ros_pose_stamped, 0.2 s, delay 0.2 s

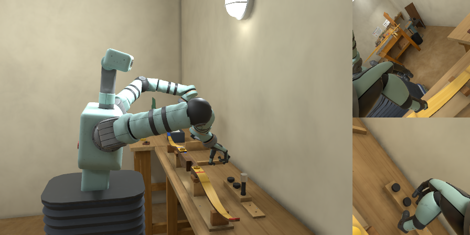R 507 -71 129, -1 0 -100, 99 16 -1, 23, tips 14 15 90, 13 63 92, 5 37 62. L 410 475 218, 1 0 -100, 100 -1 1, 58, tips 13 -4 105, 17 -74 105, 3 -75 106. Base. Camera 82 -1309 583, 19 97 -18, 98 -19 -1
right_pose: {position: {x: 0.5069, y: -0.0707, z: 0.1294}, orientation: {x: -0.650, y: -0.760, z: 0.002, w: 0.004}}
right_gripper: {position: 0.0227}
right_thumb: {thumb_x: 0.0139, thumb_y: 0.0148, thumb_z: 0.0902}
right_index: {index_x: 0.0134, index_y: 0.0635, index_z: 0.0917}
right_middle: {middle_x: 0.0053, middle_y: 0.0367, middle_z: 0.0619}
left_pose: {position: {x: 0.4095, y: 0.4754, z: 0.2178}, orientation: {x: 0.712, y: 0.702, z: 0.005, w: 0.002}}
left_gripper: {position: 0.0582}
left_thumb: {thumb_x: 0.0130, thumb_y: -0.0037, thumb_z: 0.1046}
left_index: {index_x: 0.0172, index_y: -0.0741, index_z: 0.1052}
left_middle: {middle_x: 0.0030, middle_y: -0.0749, middle_z: 0.1057}
base: {forward: 0.0000, left: 0.0000, turn_left: 0.000}

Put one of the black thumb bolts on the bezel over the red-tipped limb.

right_pose: {position: {x: 0.5702, y: -0.0912, z: 0.0824}, orientation: {x: -0.698, y: -0.716, z: 0.001, w: 0.000}}
right_thumb: {thumb_x: 0.0132, thumb_y: 0.0150, thumb_z: 0.0903}
right_index: {index_x: 0.0137, index_y: 0.0638, index_z: 0.0909}
right_middle: {middle_x: 0.0053, middle_y: 0.0368, middle_z: 0.0620}
left_pose: {position: {x: 0.4094, y: 0.4755, z: 0.2178}, orientation: {x: 0.712, y: 0.702, z: 0.005, w: 0.002}}
left_gripper: {position: 0.0584}
left_index: {index_x: 0.0172, index_y: -0.0738, index_z: 0.1051}
left_middle: {middle_x: 0.0030, middle_y: -0.0750, middle_z: 0.1057}
